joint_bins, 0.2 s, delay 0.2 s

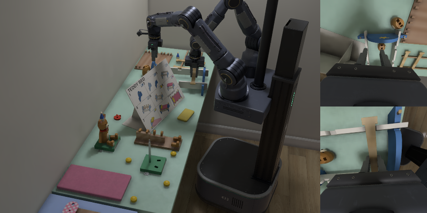R joints -61 52 -33 113 10 34 95, 360 -7 70, 3 -7 -100, -93 -36 0, 20. L joints -12 45 4 72 -23 70 39, 562 114 191, 0 0 -100, 25 -97 0, 37. Torso joints 459. Base. Camera -421 1804 1191, 40 -72 -57, -87 -49 0

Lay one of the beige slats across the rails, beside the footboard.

136 128 134 129 131 123 122 0 128 128 128 128 128 128 128 85 128 128 128 128
